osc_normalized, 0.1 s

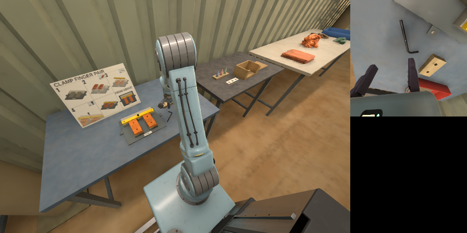R 497 -137 83, 0 0 -100, 79 62 0, 72. Base. Camera 5 142 636, 55 -36 -76, -55 -84 0

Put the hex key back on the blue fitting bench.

[-0.046, 0.011, 0.123, 0.000, 0.000, 0.000, -0.99, 0.000, 0.000, 0.000]
